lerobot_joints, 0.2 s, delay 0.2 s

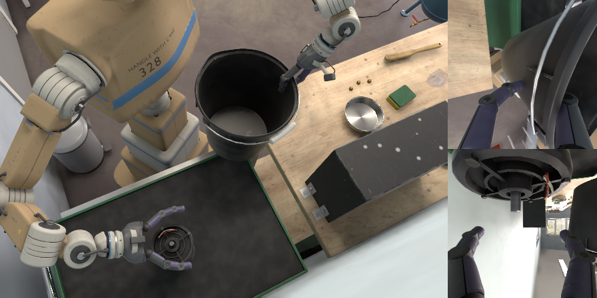R joints -11 59 35 111 -63 16 -28, 416 -384 223, 69 62 -38, -66 75 5, 121, tips 0 -69 146, 0 69 147. L joints 120 17 -125 71 -52 63 -140, 431 123 250, -25 -46 -85, -40 -75 52, 0, tips 0 14 144, 0 -3 144. Torso joints 644. Camera 532 -464 1089, -16 36 -92, 85 53 5
{"right_j1.pos": -10.6, "right_j2.pos": 59.1, "right_j3.pos": 34.9, "right_j4.pos": 111.3, "right_j5.pos": -63.0, "right_j6.pos": 15.7, "right_j7.pos": -27.8, "right_grip.pos": 96, "right_thumb_x.pos": 0.0, "right_thumb_y.pos": -69.0, "right_thumb_z.pos": 146.3, "right_index_x.pos": 0.0, "right_index_y.pos": 68.7, "right_index_z.pos": 147.2, "left_j1.pos": 120.2, "left_j2.pos": 17.1, "left_j3.pos": -125.0, "left_j4.pos": 70.7, "left_j5.pos": -51.8, "left_j6.pos": 63.0, "left_j7.pos": -140.3, "left_grip.pos": 0, "left_thumb_x.pos": 0.0, "left_thumb_y.pos": 13.6, "left_thumb_z.pos": 143.9, "left_index_x.pos": 0.0, "left_index_y.pos": -2.6, "left_index_z.pos": 143.7, "t1.pos": 644.4}

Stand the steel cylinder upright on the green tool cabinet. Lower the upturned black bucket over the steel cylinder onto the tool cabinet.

{"right_j1.pos": 24.9, "right_j2.pos": 66.6, "right_j3.pos": -0.7, "right_j4.pos": 99.1, "right_j5.pos": -65.1, "right_j6.pos": 25.0, "right_j7.pos": -4.6, "right_grip.pos": 72, "right_thumb_x.pos": 0.0, "right_thumb_y.pos": -55.0, "right_thumb_z.pos": 146.3, "right_index_x.pos": 0.0, "right_index_y.pos": 50.2, "right_index_z.pos": 147.2, "left_j1.pos": 119.9, "left_j2.pos": 17.6, "left_j3.pos": -124.7, "left_j4.pos": 70.6, "left_j5.pos": -51.6, "left_j6.pos": 63.5, "left_j7.pos": -140.4, "left_grip.pos": 0, "left_thumb_x.pos": 0.0, "left_thumb_y.pos": -12.2, "left_thumb_z.pos": 128.9, "left_index_x.pos": 0.0, "left_index_y.pos": 29.6, "left_index_z.pos": 121.5, "t1.pos": 644.5}
